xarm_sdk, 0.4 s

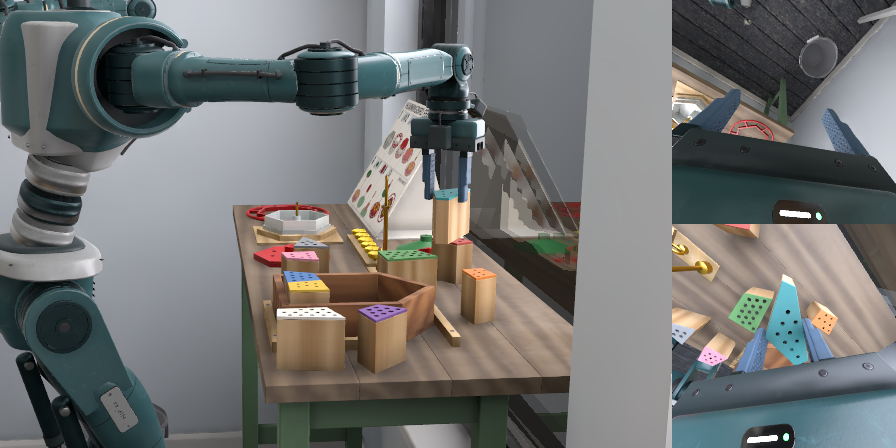R 511 -379 1026, 1 0 -100, 55 -84 1, 47. L 305 484 1105, 0 0 -100, 0 100 0, 110. Base. Camera -463 -1706 1305, 49 85 -20, 87 -50 1
right.set_servo_cartesian([511.4, -379.4, 1025.8, 179.5, -0.6, 33.1])
right.set_gripper_position(360)
left.set_servo_cartesian([305.2, 483.6, 1104.8, -180.0, 0.0, -180.0])
left.set_gripper_position(850)
base.move(0.0, 0.0, 0.0)

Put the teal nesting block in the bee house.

right.set_servo_cartesian([435.8, -403.4, 1025.7, 180.1, -0.2, 72.7])
right.set_gripper_position(245)
left.set_servo_cartesian([305.1, 483.7, 1105.0, -180.0, 0.0, -180.0])
base.move(-0.1, -0.2, 0.0)
